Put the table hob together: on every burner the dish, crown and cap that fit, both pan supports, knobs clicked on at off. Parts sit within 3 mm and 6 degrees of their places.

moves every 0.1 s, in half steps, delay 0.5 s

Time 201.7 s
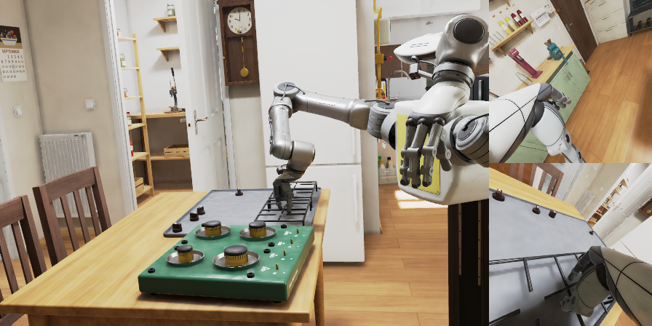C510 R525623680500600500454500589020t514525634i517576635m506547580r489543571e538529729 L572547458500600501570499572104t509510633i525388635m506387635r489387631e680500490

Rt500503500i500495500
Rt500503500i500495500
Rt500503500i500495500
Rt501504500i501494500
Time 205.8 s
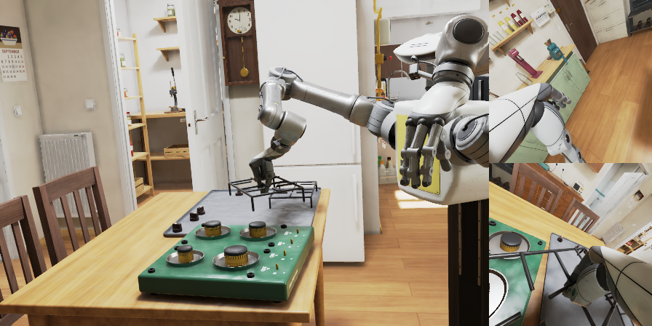C510 R506594641500600502419499558000t517543633i519553635m507548568r489547560e532513707 L572547458500600501570499572104t509510633i525388635m506387635r489387631e680500490

R449496400498464504500t503526489e484522440
R451500398497464502500t503526488e484528437
R451506398497464502500t503526488e486530436
R449510400498464504500t503526488
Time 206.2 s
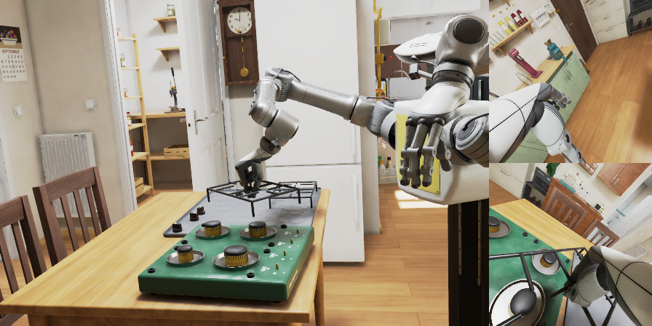C510 R496592619498600502406498535000t517543633i519553635m507548568r489547560e528513693 L572547458500600501570499572104t509510633i525388635m506387635r489387631e680500490

R451514401498464504500t503526489
R452520403498464504500t503525489
R452526403495466503500t503525489
R456534414495468503500t503526489
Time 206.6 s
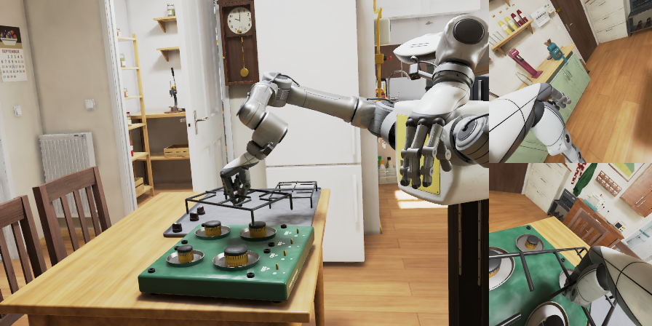C510 R484592594498600502400498506000t517543633i519553635m507548568r489547560e525518675 L572547458500600501570499572104t509510633i525388635m506387635r489387631e680500491

R462540427496472505500t503526489
R474544450498482504500t503526489
R488542472497490502500t503526488
R495530489t503526488
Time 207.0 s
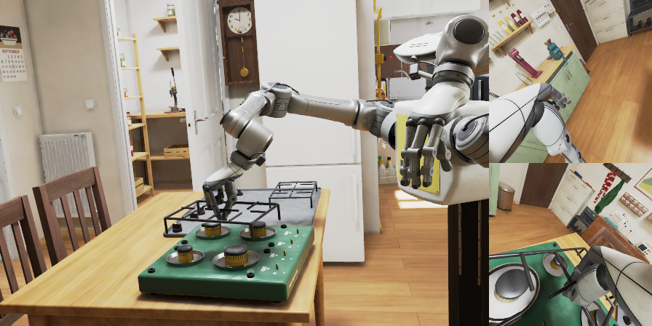C510 R475596576497600501401497483000t517543633i519553635m507548568r489547560e523524664 L572547458500600501570499572104t509510633i525388635m506387635r489387631e680500491

R500518500t503526488
Rt503526489
Rt503525489
Rt503525489
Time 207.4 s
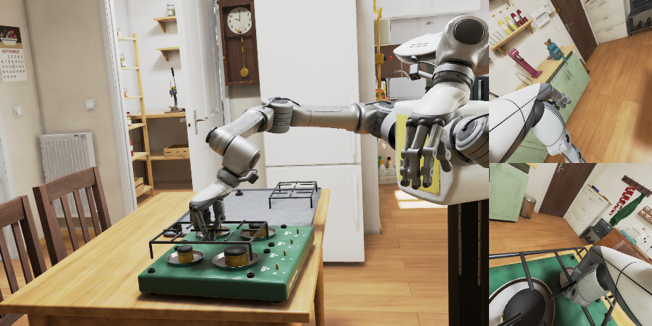C510 R468605561496600500406496467000t517543634i519553635m507548568r489547560e523536652 L572547457500600501570499572104t509510633i525388635m506387635r489387631e680500491

Rt503526488
R503496501t503526488
R503496501t503526488
R503496501501500502500t503525489
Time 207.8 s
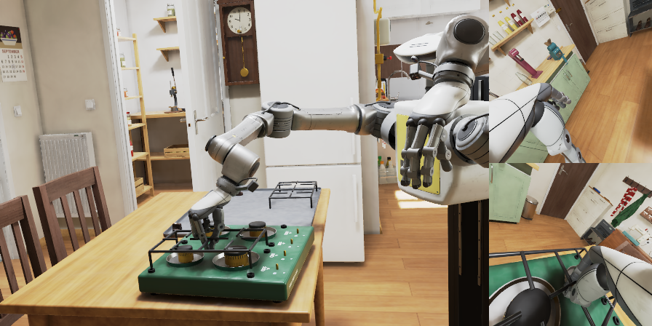C510 R467609561496600499406495466000t517543633i519553635m507548568r489547560e523539651 L572547458500600501570499572104t509510633i525388635m506387635r489387631e680500491

R502498503502502503500t503525489
R502502503t503525489
R504504502t503525489
R504506502t503525489
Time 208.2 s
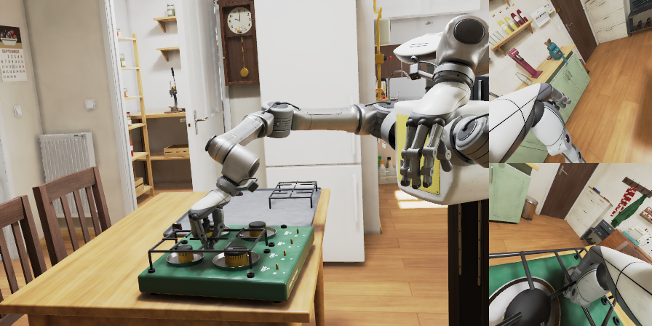C510 R467609560495600499406495466000t517543633i519553635m507548568r489547560e523539651 L572547457500600501570499572104t509510633i525388635m506387635r489387631e680500491

R503506501t503525489
R503508501t503525489
R503508501t503525489
R502504503t503525489
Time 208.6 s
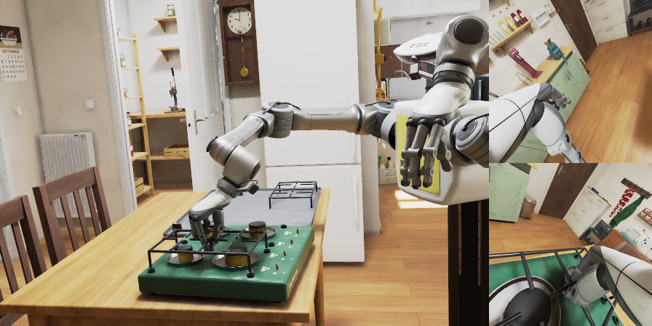C510 R467610561494600500406494467000t517543633i519553635m507548568r489547560e523539650 L572547457500600501570499572104t509510633i525388635m506387635r489387631e680500491

Rt503526488
Rt503525489
Rt503525489
R503502501t502523490i504476488
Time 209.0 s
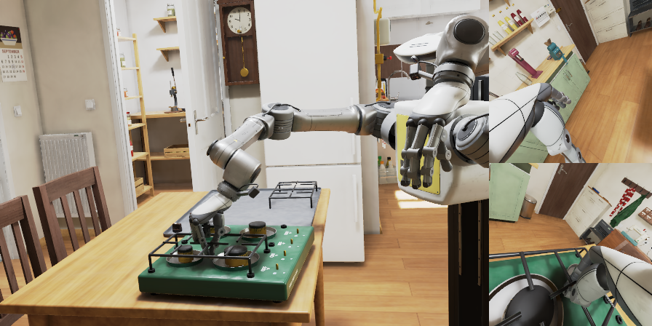C510 R467613561494600500406494467000t517543633i519553635m507548568r489547560e523541650 L572547457500600501570499572104t509510633i525388635m506387635r489387631e680500491

R503500501t501511496i502489495
Rt500499500i500501500
R503498501
hold
Rt500499500i499500500
Rt500499500i500501500
Rt499494500i499506500m500500502r500499502
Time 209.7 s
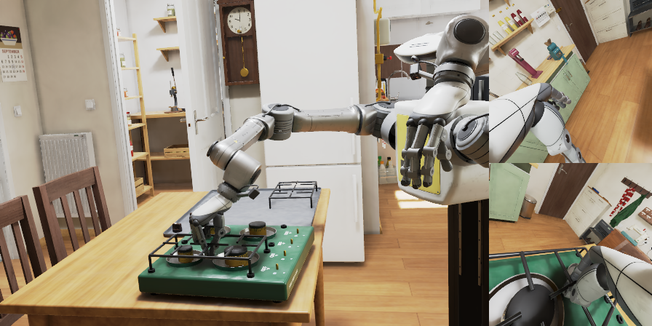C510 R467613561494600499406494467000t517543633i519553635m507548568r489547560e523541650 L572547458500600501570499572104t509510633i525388635m506387635r489387631e680500491

Rt499491500i499513499m500499506r500498505
R501496502t498488500i498515500m500500505r500499506
R501494502t498487500i499515500m500501505r500499506
R503486501t498487501i499512501m500501504r500499505
R504472502t498491500i499509500m500500502r500498504
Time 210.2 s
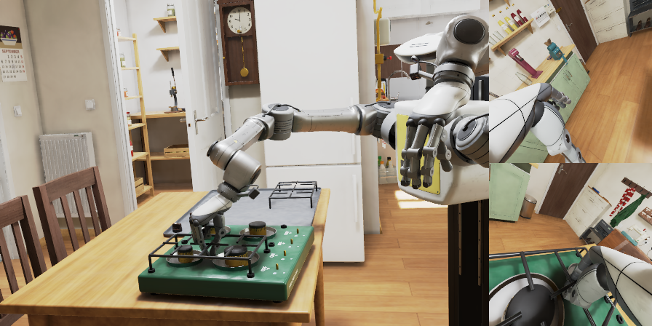C510 R467613561494600500406494467000t517540634i518556635m507548568r489547560e523541650 L572547458500600501570499572104t509510633i525388635m506387635r489387631e680500491

R506452510500504500500t499496500m500500502r500499503
R511434521500510500500m500500502
R523430549500522500500t500501500i500501500
R537436583502538499500m500499501
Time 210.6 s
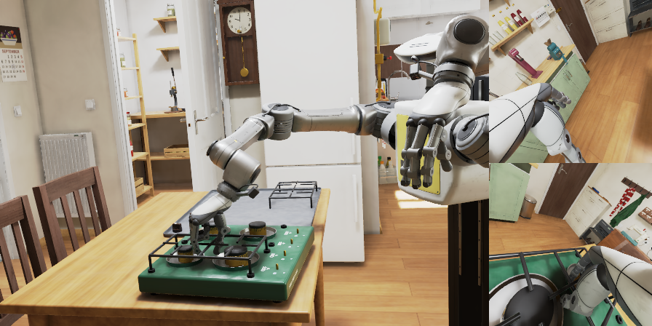C510 R467612561494600500406494467019t515526634i517573635m507549575r489545568e523541650 L572547458500600501570499572104t509510633i525388635m506387635r489387631e680500491

R545450606502548499500m500499501
R548464616501552497500m500499501
R548474619501554497500m500499501
R549480620502556496500
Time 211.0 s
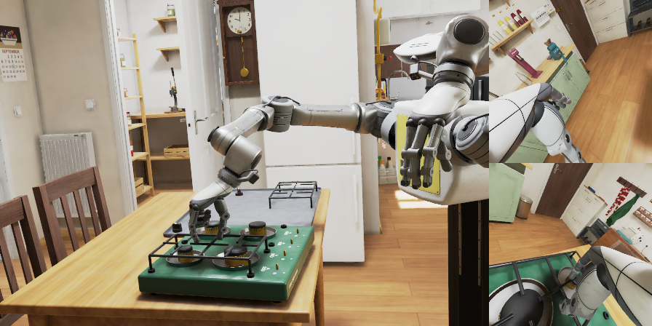C510 R468602564494600500404494472028t514520634i516580635m507549578r489544571e523535652 L572547457500600501570499572104t509510633i525388635m506387635r489387631e680500491

R550486619502554496500m500500501
R549488620502554496500
R549490620502556496500
R549494620502556496500
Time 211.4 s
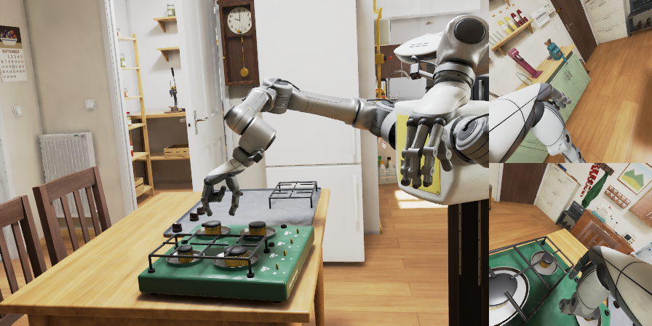C510 R477592587494600500400494506027t514521634i516580635m507547579r489544571e524521666 L572547458500600501570499572104t509510633i525388635m506387635r489387631e680500491

R551496621502556496500
R551498621502556496500
R550500622502556496500e520490563
R549502620502556496500e528478560
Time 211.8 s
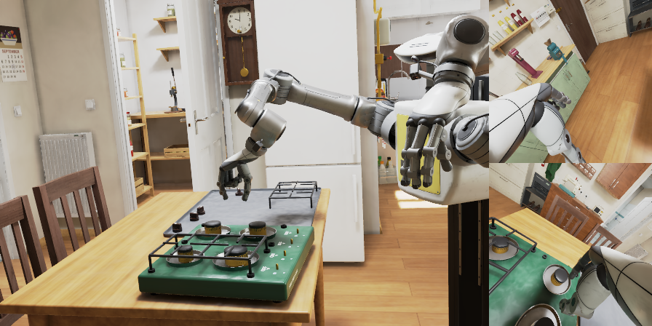C510 R488589615496600501413496549027t514521634i516580635m507547580r489544571e527514684 L572547458500600501570499572104t509510633i525388635m506387635r489387631e680500490

R551502621503556498500e536470558
R551504621503556498500e536480562
R550506619501554497500e536502577
R550508619501554497500e538512585
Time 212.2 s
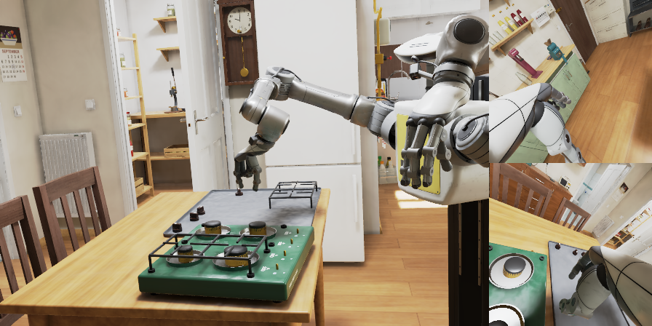C510 R496588638497600502435497576027t514521634i516580635m507547580r489544571e529513696 L572547458500600501570499572104t509510633i525388635m506387635r489387631e680500490

R551510621501556497500e545518585
R550512619501556497500e551522586
R550514619502556499500e557524585
R550516619502554499500e564522580
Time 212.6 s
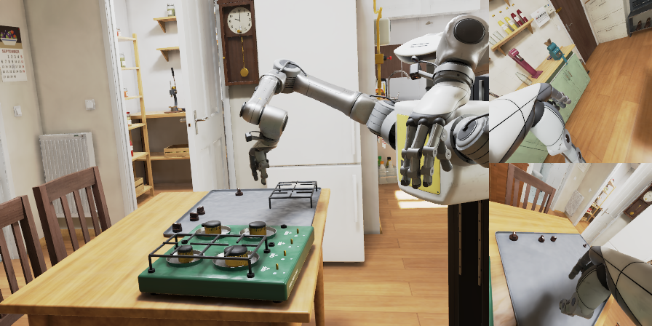C510 R507589667499600502474498597027t514521634i516580635m507547580r489544571e539507715 L572547458500600501570499572104t509510633i525388635m506387635r489387631e680500490

R550518619500554500500
R550518619500554500500
R550522619502556499500
R549526618502554499500
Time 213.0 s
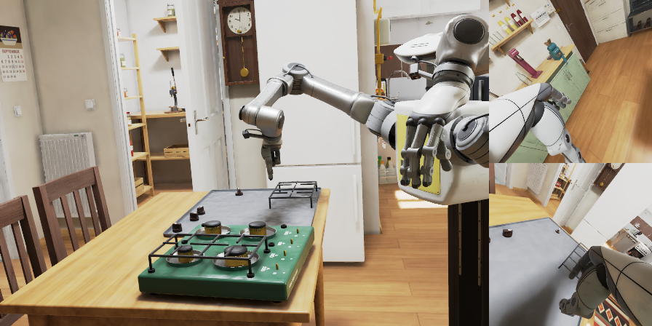C510 R516591689500600501509499600027t514521634i516580635m507547580r489544571e547510730 L572547458500600501570499572104t509510633i525388635m506387635r489387631e680500490

R549532613500552500500
R549536613500552500500
R545542604503548501500
R541548592503542501500
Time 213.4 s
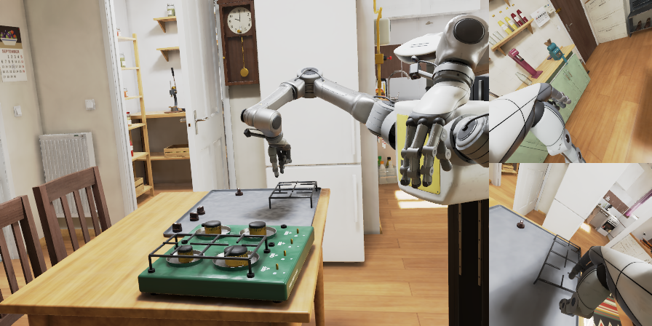C510 R526596715500600500547500588027t514521634i516580635m507547580r489544571e563516749 L572547458500600501570499572104t509510633i525388635m506387635r489387631e680500490

R530550568501532502500
R519548542501520502500
R510538520
R505522504500502500500
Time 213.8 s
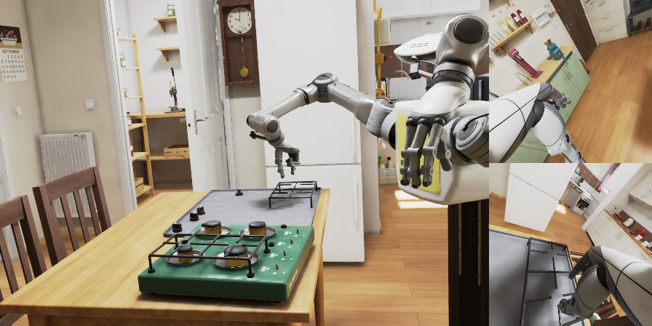C510 R536604742500600500580500561027t514521634i516580635m507547580r489544571e584523762 L572547458500600501570499572104t509510633i525388635m506387635r489387631e680500490

R503510498
R503502498
hold
hold
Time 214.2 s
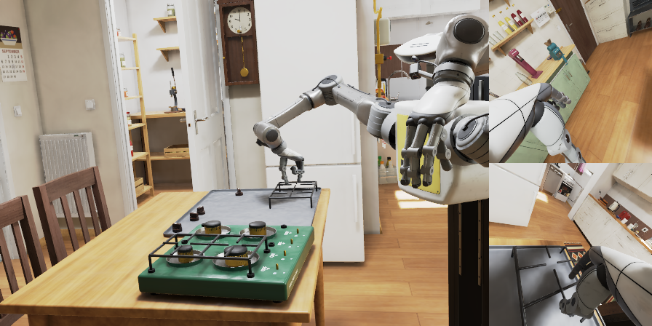C510 R540614753500600500588500547027t514521634i516580635m507547580r489544571e588525764 L572547458500600501570499572104t509510633i525388635m506387635r489387631e680500490

R502510499
R503524498t501504500i500497500
R503536498i500496500
R503540498t501504500i500496500
R503532498t501504500i500496500
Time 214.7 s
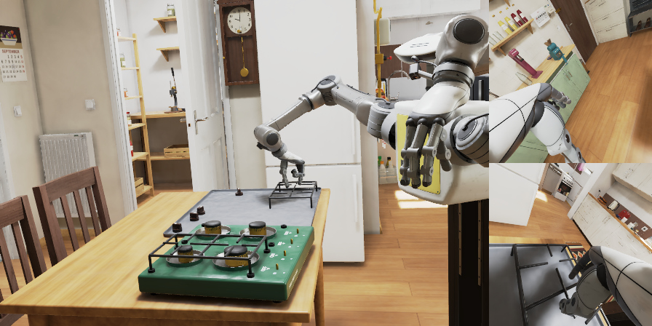C510 R540616753500600500589500546027t514521634i516580635m507547580r489544571e587525764 L572547458500600501570499572104t509510633i525388635m506387635r489387631e680500490

R502522499i500496500
R502510499501500502500t501503500i500496500
Rt501503500i500496500
Rt501503500i500496500
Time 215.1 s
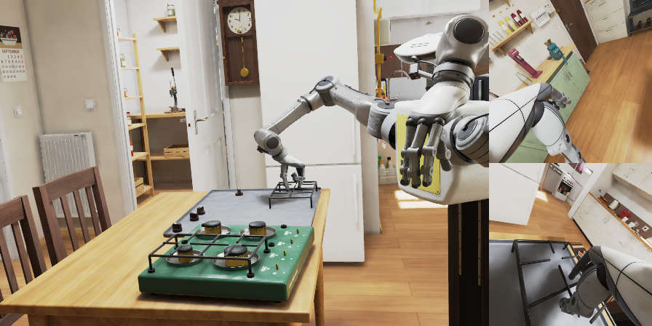C510 R541622753500600500589500546022t514524634i516578635m507547580r489544571e583526763 L572547458500600501570499572104t509510633i525388635m506387635r489387631e680500490

Rt501503500i500496500
Rt501503500i500496500
Rt500503500i500496500
Rt500503500i500495500
